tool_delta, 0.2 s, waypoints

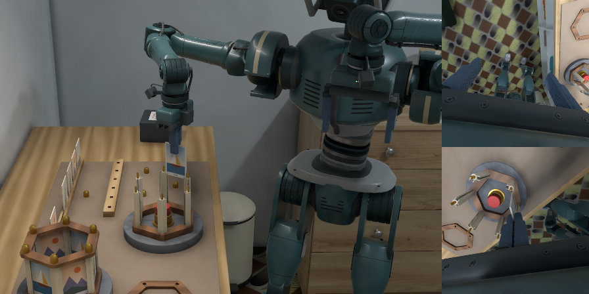R -101 711 1525, 0 100 0, 45 0 89, 1. L 272 495 1159, 0 100 0, -93 0 38, 110. Base. Camera 934, 1 42 91, 100 -2 0

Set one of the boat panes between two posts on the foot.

R500500509500500500499 B500500500
